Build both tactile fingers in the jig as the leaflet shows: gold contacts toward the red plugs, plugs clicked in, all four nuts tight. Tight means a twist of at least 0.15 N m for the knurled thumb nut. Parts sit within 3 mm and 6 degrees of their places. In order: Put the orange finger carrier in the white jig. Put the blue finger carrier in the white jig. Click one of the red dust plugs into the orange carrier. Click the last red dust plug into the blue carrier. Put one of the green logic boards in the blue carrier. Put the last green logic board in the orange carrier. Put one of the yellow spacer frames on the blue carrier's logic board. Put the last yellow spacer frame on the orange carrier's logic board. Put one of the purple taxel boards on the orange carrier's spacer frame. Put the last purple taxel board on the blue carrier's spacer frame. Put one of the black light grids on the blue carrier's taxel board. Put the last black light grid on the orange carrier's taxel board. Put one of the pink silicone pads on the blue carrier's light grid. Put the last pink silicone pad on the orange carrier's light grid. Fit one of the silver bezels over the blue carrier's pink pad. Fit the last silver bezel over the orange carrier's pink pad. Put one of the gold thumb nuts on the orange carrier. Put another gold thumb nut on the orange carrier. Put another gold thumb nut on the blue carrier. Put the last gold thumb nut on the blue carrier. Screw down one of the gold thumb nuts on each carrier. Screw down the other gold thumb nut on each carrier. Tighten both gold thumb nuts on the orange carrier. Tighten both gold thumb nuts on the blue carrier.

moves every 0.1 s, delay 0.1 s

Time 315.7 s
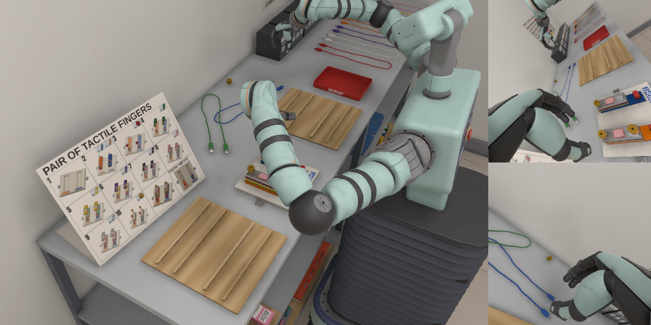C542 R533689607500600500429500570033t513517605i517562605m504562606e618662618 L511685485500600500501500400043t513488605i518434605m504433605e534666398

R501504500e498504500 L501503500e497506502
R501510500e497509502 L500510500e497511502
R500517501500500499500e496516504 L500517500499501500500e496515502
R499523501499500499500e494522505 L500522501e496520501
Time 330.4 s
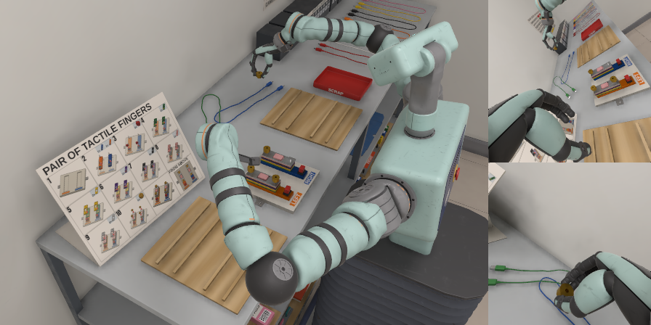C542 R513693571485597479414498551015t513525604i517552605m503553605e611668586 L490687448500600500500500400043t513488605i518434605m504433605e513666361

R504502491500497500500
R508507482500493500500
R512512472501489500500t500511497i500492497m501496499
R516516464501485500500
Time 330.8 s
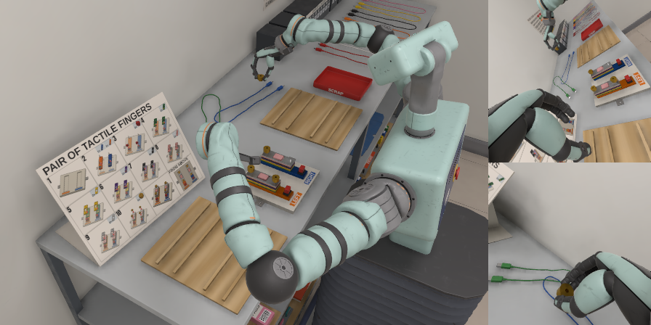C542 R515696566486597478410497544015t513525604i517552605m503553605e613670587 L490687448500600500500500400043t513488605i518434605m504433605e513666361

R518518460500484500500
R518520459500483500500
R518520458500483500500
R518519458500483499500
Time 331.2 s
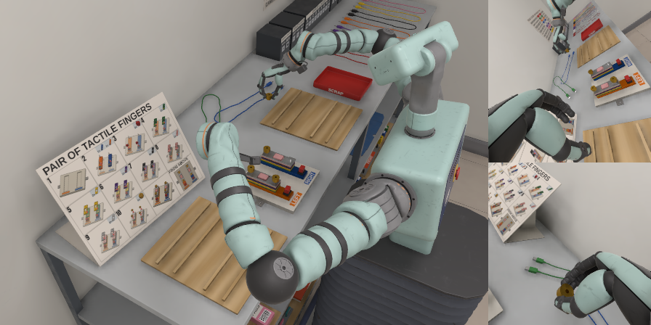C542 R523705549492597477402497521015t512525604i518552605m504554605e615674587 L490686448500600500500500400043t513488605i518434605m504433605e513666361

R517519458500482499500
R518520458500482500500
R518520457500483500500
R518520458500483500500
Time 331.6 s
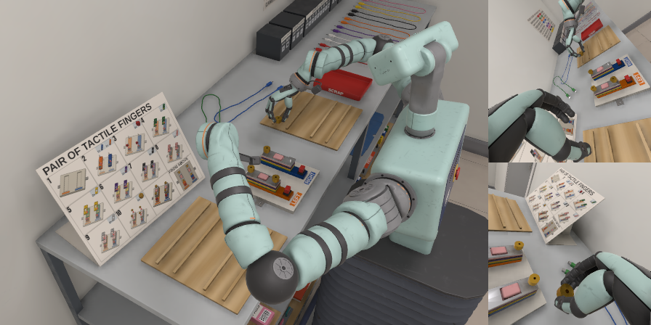C542 R530714530498597477400497495015t512525604i518552605m504554605e612680587 L490687448500600500500500400043t513488605i518434605m504433605e513666361

R517520460500483500500t502511497
R516519463500484500500
R512518473500488500500
R507516485500492500500
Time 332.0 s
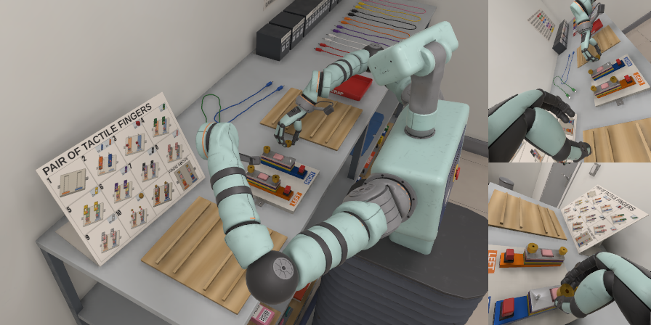C542 R537723513504597478404497471015t512525604i518552605m504554605e607688585 L490687448500600500500500400043t513488605i518434605m504433605e513666361

R504509493500495500500
hold
hold
Rt503512497
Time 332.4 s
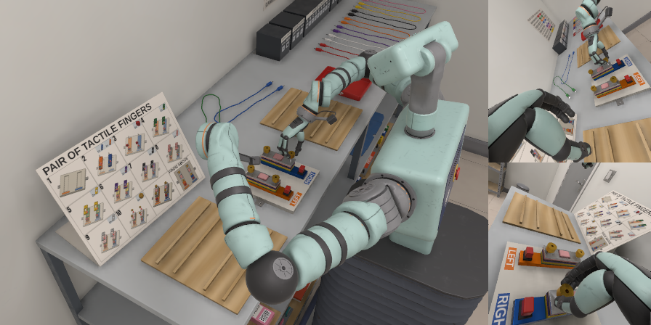C542 R538727510505597478406497466015t512525604i518552605m504553605e606690584 L490686448500600500500500400043t513488605i518434605m504433605e513666361

hold
R501501500501500501500
R500504499
R501504499501500501500
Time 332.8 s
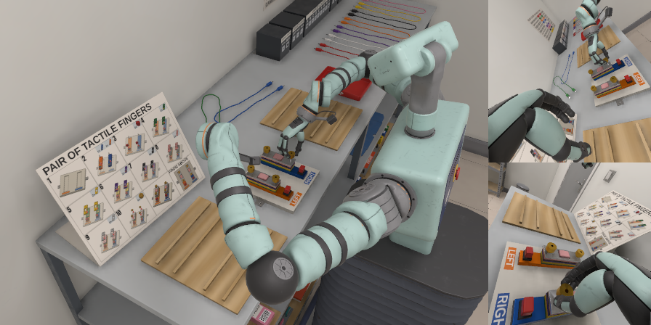C542 R538728510504598479406497466015t513525604i518552605m504553605e606691584 L490687448500600500500500400043t513488605i518434605m504433605e513666361

R501503500
hold
R502500501
R502499500
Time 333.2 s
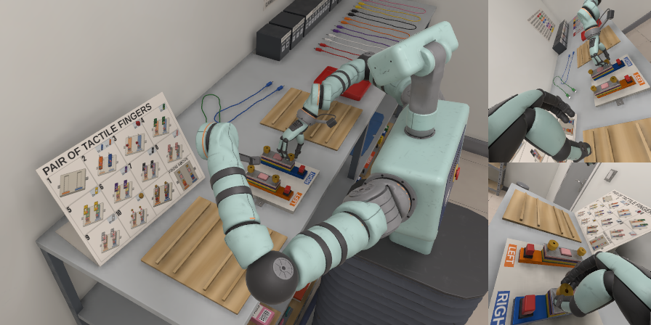C542 R538729510504598479406496466015t514525604i518552605m504553605e606692584 L490686448500600500500500400043t513488605i518434605m504433605e513666361

R502499498
R501499498
R500499499
R500498500
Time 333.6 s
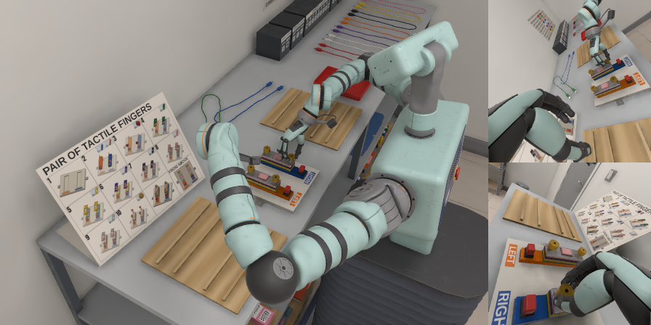C542 R538730510504598479406496466015t513525604i518552605m504553605e606692584 L490686448500600500500500400043t513488605i518434605m504433605e513666361

R500499501
R501500501
R502500500
hold
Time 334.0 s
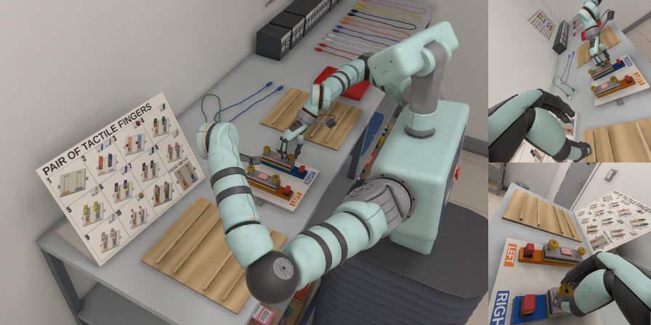C542 R538730510504598479406496466015t514525604i518552605m504553605e606693584 L490686448500600500500500400043t513488605i518434605m504433605e513666361

hold
R501500500t500509498i499495498m500497499 L504504507500497500500t500497500i500502500m500502500
Rt500503500i500498500m500499500 L506510515500493500500i500501500m500501500
R501500500t500499500i500501500m500501500 L509517524500490500500t500493499i500504500m500502500
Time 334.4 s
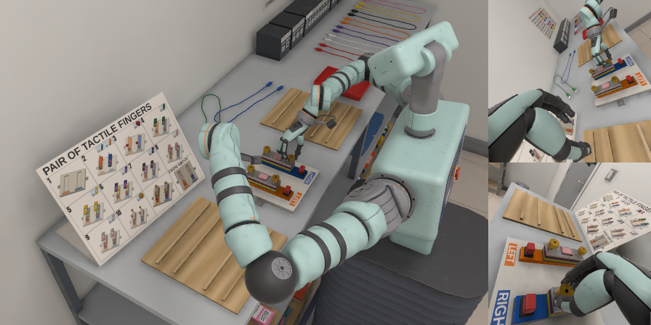C542 R538730510504598479406496466016t513524605i517552605m504553605e606693584 L491689451500600500505500400040t513487605i518435605m504435605e512667362

R501500500501500500500t500499500i500501500m500502500 L511522531500487500500t500499500i500500501m500500501
R502499500506500501500t500498500i500502500m500502500 L513524536500485500500t500496499i500503500m500502500
R502498499511500502500t500498500i500502500m500503500 L514525537501484501500t499500500i500501500
R501498499513501503500t500497500i500503500m500503500 L514526537501483501500t500497500i500503500
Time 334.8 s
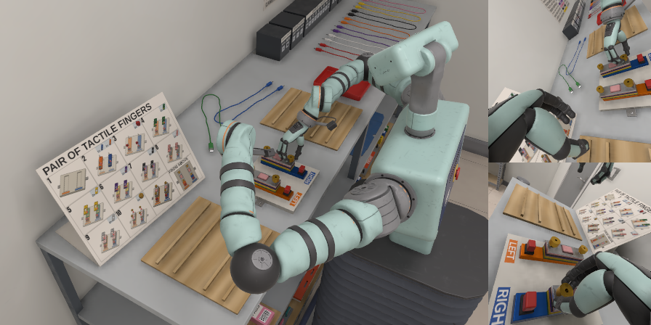C542 R538731510503599488406498465020t513522605i518555605m504556606e603692583 L496700466500600499526499404034t513483604i518437605m504436605e504673372

R501499498513497503500i500503500 L514527537501483500500t500493499i500505499m500502499
R501498499508481502500i500502500 L513527538501484500500t500501500i500501500m500501500
R502498500503463501500m500501500 L513526538501484501500i500499500
R502498502500456500500i500501500e504501501 L514526538500483501500
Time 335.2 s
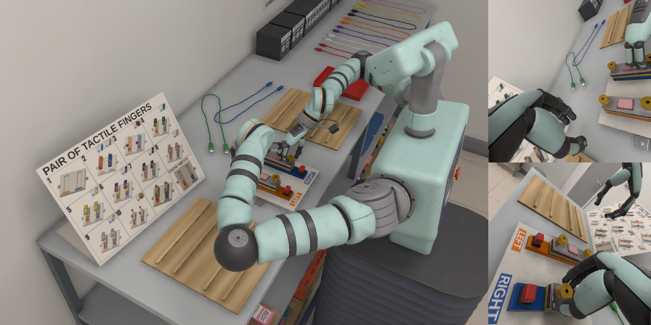C542 R538731510500600501420501440025t513520605i518558605m504558606e601689583 L501713482501600500550499413031t513482604i518439605m504437605e496680390

R501498501499454500500 L514527537500483501500
R500498500499454500500 L513527535501484501500e496521549
R500498500499454500500 L511527530501486501500
R500498500499454500500 L507525517500491500500
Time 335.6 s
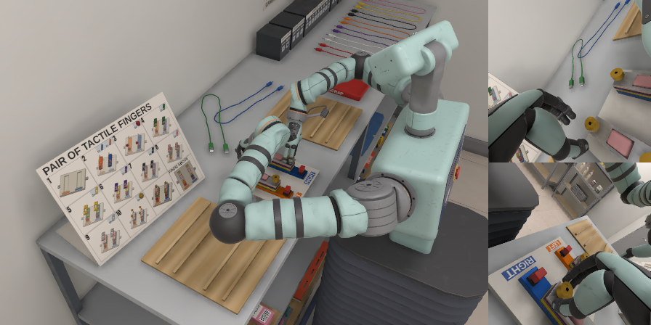C542 R538731511500600501477500403026t513520605i518558605m504559606e597691580 L506725497500600500569500427034t513484604i518438605m504437605e494687411

R501499499500454500500t499500500 L503520505500496500500
R501498499500454499500 L501511500
R500498499500458499500 L501502499
R500498499501474500500
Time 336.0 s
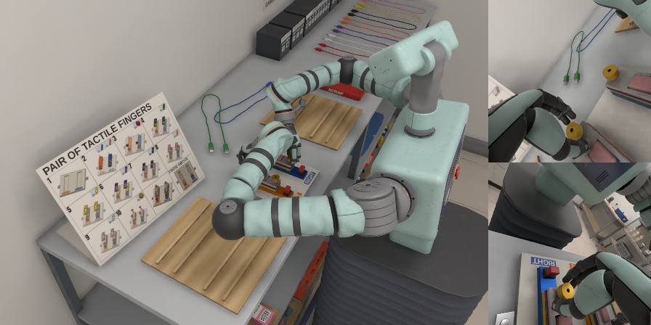C542 R538731511500600499543499410026t512520605i518559605m504559606e584690573 L507731499500600500571499430034t513484604i518438605m504437605e494691414

R501499499501491500500
R501499500
hold
Rt500504500i500497500m500496500 Lt500498500i500503500m500502500
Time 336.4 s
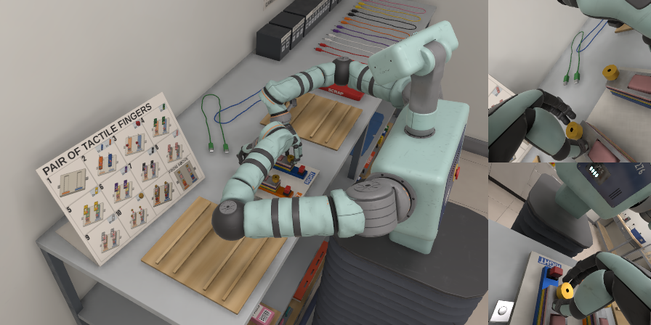C542 R538731511500600500551500414026t512520605i518559605m504559606e582690572 L507731499500600500571500430034t513484604i518438605m504437605e494691414

R501499499500501500500t500506500i500495500m500494500 Lt500492500i500508500m500508500
R501499499500502500500i500495500 Lt500499500i500502500m500501500
R502498499500503500500t500502499i500499499m500499499 Lt500495499i500503499m500501499
R502498500500508500500t501504498i500498499m500499498 L501499499501501500500t500498500i500504500m500503500
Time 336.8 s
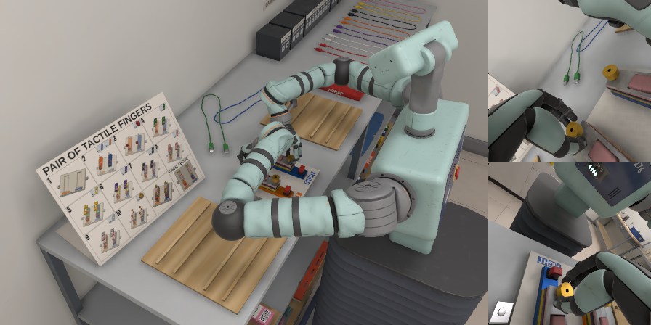C542 R538731511500600500548500412019t512524605i518555605m504555606e583690572 L507731499500600500571500430026t513480604i518442605m504441605e494691413

R501499500501526500500t501509497i500496498m500498498
R502499499501544500500m500497499 L501498499500501500500t500498501
R502498499500552501500t500506498i500496499 L502498500500503501500t500502500i500503500m500504500
R501498499499554501500t501506498e533501518 L501498500500508501500t500498499i500502499m500500499
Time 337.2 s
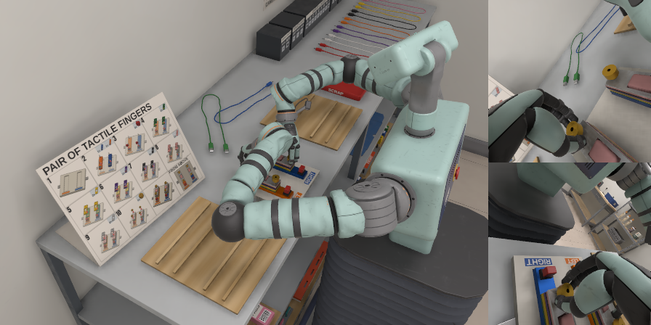C542 R538731511501600501493501400016t512526604i518554604m504555605e593690579 L507731499500600500569501428020t513478604i518447605m504445605e495692412

R501499499499554501500m500496499 L500499498499525500500t500495499i500504499m500501500
R500498498500554501500 L500500498499544499500
R500498498500554500500t501506499e507495503 L500499498500553499500t500494499i500505499m500502500
R500499498500554501500i499496499 L499498498501554500500
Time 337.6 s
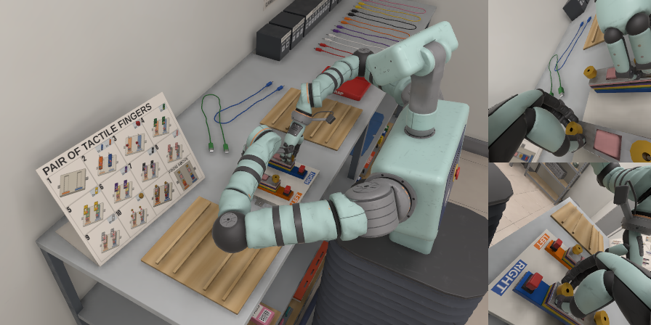C542 R538731511501600501422501437016t513526603i518554605m504555605e601688583 L507731498500600498519498402017t513476604i518448605m504445605e495693404

R500499498500555501500 L499498499501554500500t500494499i499505499m500503499
R499498499500555501500 L499498499501555499500t499493499
R499498500500554501500 L499498500501555499500t498493498i499506498
R499498500501551501500 L499498500501554499500t497492498i500508498m500503499
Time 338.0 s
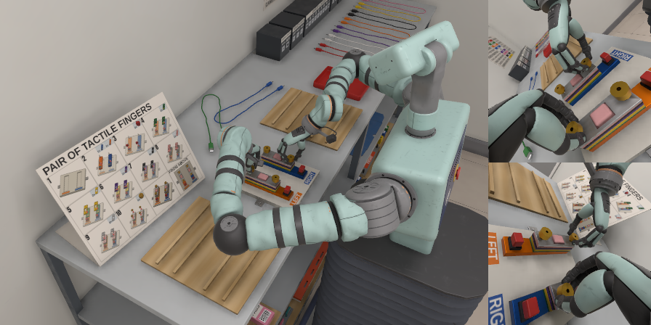C542 R538731510501600499401501515016t513526604i518554605m504555605e588686577 L507731498500600500441500419015t515475604i517448606m503447605e495695409

R499498500501532501500 L500498501500554500500
L500498501500555500500
Rt501508498 L500498502499555500500
R501498501501500500500 L500498502499551501500
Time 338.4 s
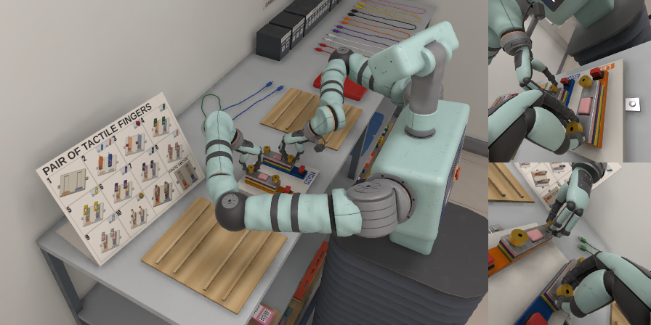C542 R537731510500600499409500542016t512525604i517553604m504554605e581682572 L506731498501600500401501488015t514475604i518448606m503446605e497692428

L500498502500532501500
hold
hold
Rt501507498i500498500
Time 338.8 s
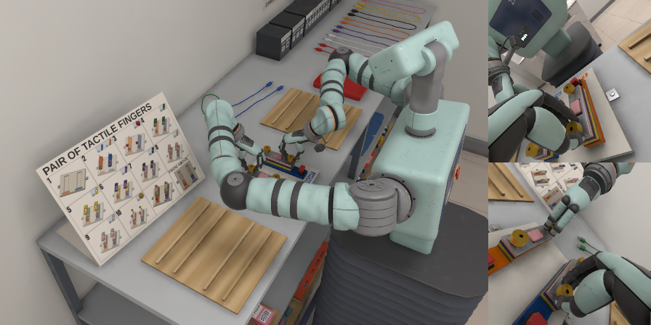C542 R537731510500600500409500542016t513525604i518553604m504554605e580681572 L506731498501600500401500516015t514474604i518448606m503446605e498689435

Rt501506499i500499500m500498499
Ri500498499m500497499 L501499500500500500500
Ri500498499 Lt497494498i499508497m500505498
Rt500507498
Ri500498500m500498499
Rt500506498 Lt498494499i499506498m501504499
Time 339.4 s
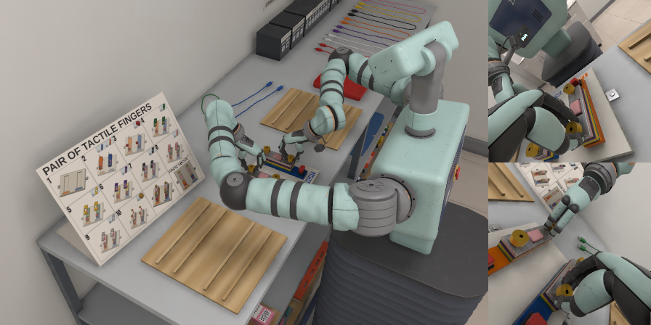C542 R537731510500600500409500542016t513525604i518553604m504554605e580681572 L506731498501600501401501516015t513475604i518448605m503446605e498690434

Rt500502500i500499500m500499500 Lt499497499i500502499m500502499
R500499500500498500500t500499500i500500499m500501500 L500499500499499501500t501500500i500499500m500499500
R501499500500497499500t500499500i500501500 L500499500499497501500t500501500i500499500m500499500
R501499500500495500500t500498500i500502500m500502500 L500499500500494501500t500502500i500499500m500498500
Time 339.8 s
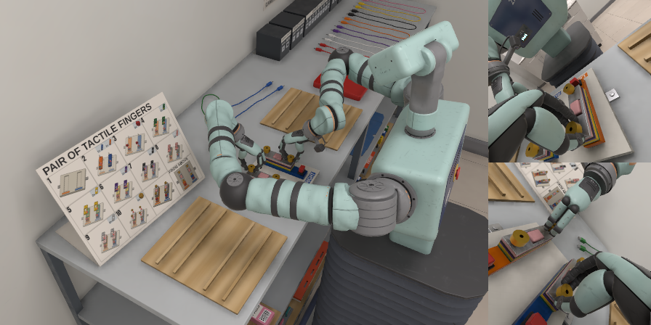C542 R537731510500600500408500540018t513523605i518553604m503555605e581682572 L506731498500600500401500515017t513475604i518447606m503445605e498689434

R501499500500479500500t500498500i500503500m500503500 L501499499500479500500t500503500i500498500m500498500
R502499500500459499500t500497500m500503500 L502499499500459500500t500504500i500497500m500497500
R502499500500448500500i500501500 L502498500500448500500t500502500
R502498500499445501500t500498500 L501498499500446500500
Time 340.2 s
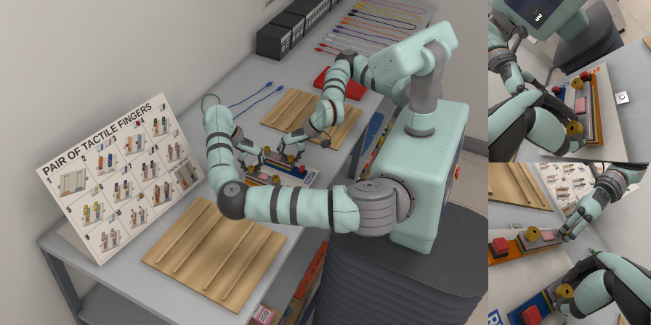C542 R538731510502600501400502498023t513521605i518556604m503558605e594688579 L506731498499600499404499472023t513478604i518444606m503442605e496693421

R502498500499445501500i500501501m500501500 L501498499501446500500t500501500i500497500
R501498500499445501500i500502501 L501498499501445500500i500498500
R500498501499446500500 L501499499501445500500
R499498501499446500500 L502499500501446500500
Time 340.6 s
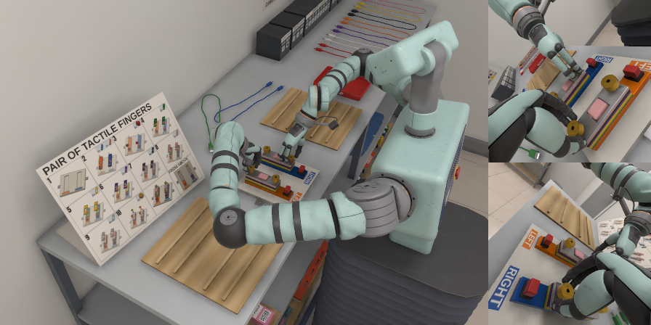C542 R538731511501600502434502425026t513520605i518558605m503559605e600688582 L506731498499600498456498410026t513479604i518441606m503441606e495692405

R500498500499446500500 L502498500501446500500e499494492
R500498500499445499500 L502498500501445500500
R500498500499445499500 L502498501501446500500
R501498499499447499500 L501498501501447501500
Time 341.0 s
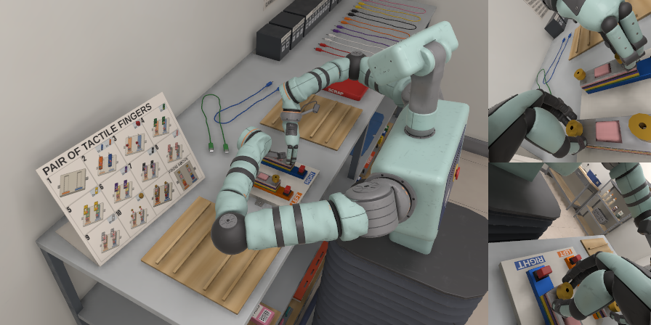C542 R538731511500600501510501401026t513520605i518558605m503559605e588690576 L507731498501600499535498406026t513479604i518441606m503441606e494690407

R501498499500464500500 L501497501501464502500
R501498499501486500500 L501497501501485502500
R501498499501497500500
hold
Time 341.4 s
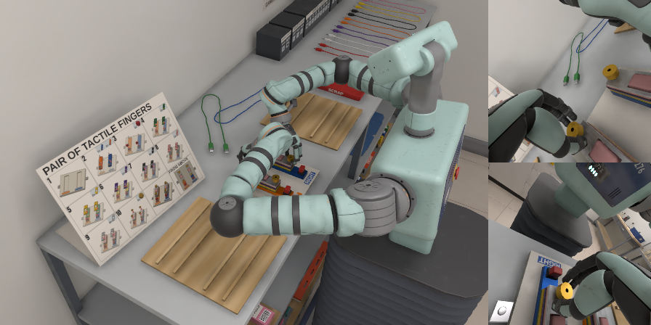C542 R538731511500600500550500414026t513520605i518558605m503559605e582689572 L506731499500600500571500430026t513479604i518441606m503441606e494688413

R501499500
hold
hold
R501500499
L501498499
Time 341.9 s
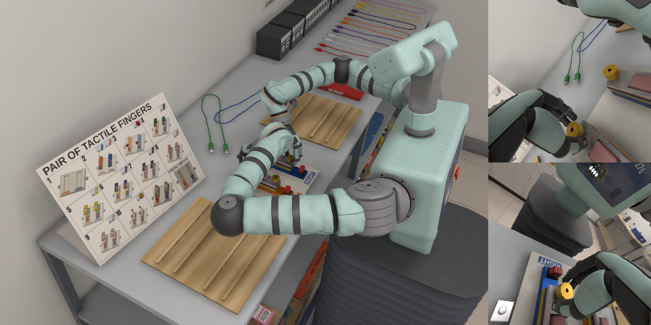C542 R538731511500600500550500414026t513520605i518558605m503559605e582689572 L507731499499600500571500430026t513479604i518441606m503441606e494688413

hold
hold
R501498499500501500500t500502500i500498500m500498500 L501499498500501500500t499499501i500503500m500502500
R501498498500502500500t500506500i500494500m500495500 L501499497500502500500t499496501i500507500m500506500
R501498498500503500500 L501499498500504500500
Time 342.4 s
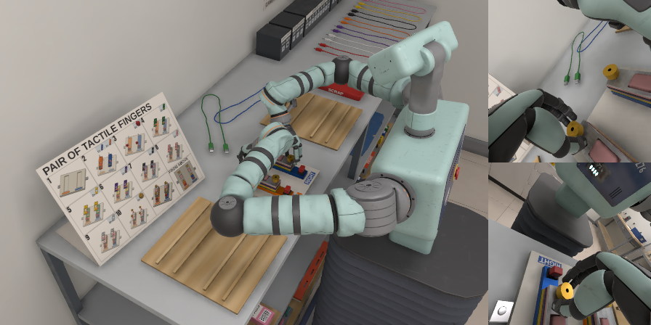C542 R538731511500600500550500413025t513520605i518557605m503558605e582689572 L506731498500600500571500429025t513479605i518442606m503442606e494688412

R501498499500508500500t500505500m500495500 L501498499500508500500t500498499i500502499m500501499
R502499499500526500500t500504499i500499499m500501500 L501499498499525499500t501496498i499504498m500500499
R503499499500544500500t501507497i499496498m500500499 L501499498499544499500t500496499i499503499m500502499
R503499499500552500500t501509497i499495498 L501498498501553500500i500504499m500502500
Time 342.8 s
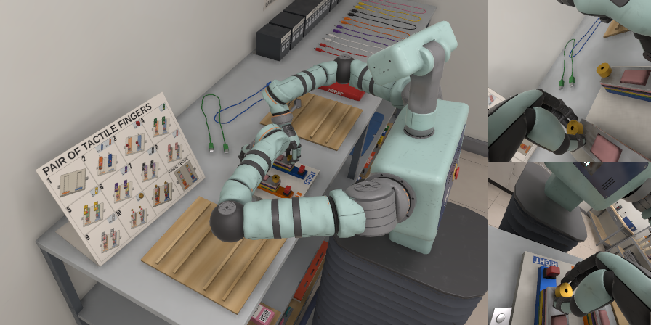C542 R538731511500600501523501403018t512524605i518554605m503554605e589690577 L507731498500600498548498412018t513475604i518445605m503445605e494689406

R501498498500554501500t502509498i499494499m500496499 L500498498501554500500t499493499i500507499m500503500
R501498498500554501500e526495513 L499498498501554500500t500491498i500509498m500503499
R501498498499554501500 L499498499501554499500e501511515
R500498498499554501500 L499499500500554499500m501504499
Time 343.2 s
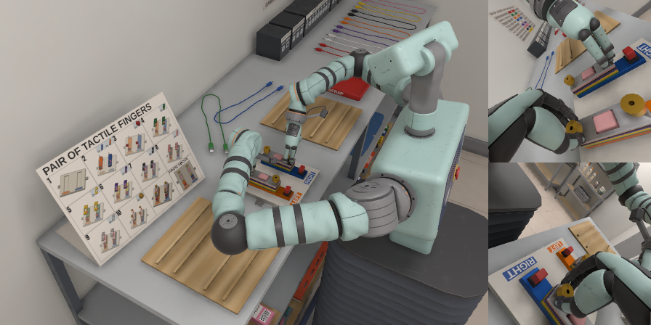C542 R538731510501600501445502417016t512525604i517553605m503554605e600687582 L506731497499600499469499405016t513474604i518446606m503446605e495692405

R500499498499554500500i500495498 L500499500500555499500
R500499498500554501500 L500498500500555500500t499491498
R500498498501555501500 L500498499500555500500i499507498
R500498498500555501500 L500498499500554500500
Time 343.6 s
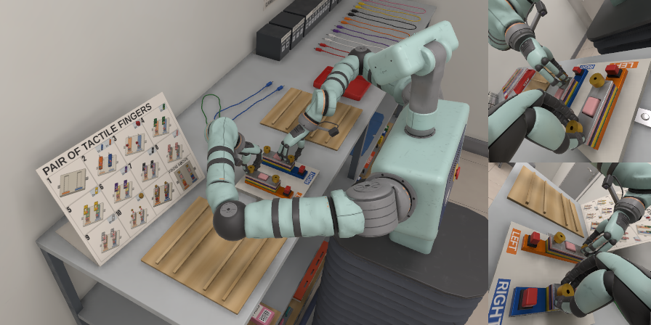C542 R538731510501600500401501484016t512525604i518552605m503554605e592685579 L506731498500600500409500459016t513474605i518447606m504446605e495692422

R499498499501551501500 L500498499500551500500
R500497499502531501500 L501498500500532501500t500492497i500506498
R500497499502511501500 L501498500499512501500t500493498
Lt500495499i500504499m500502499
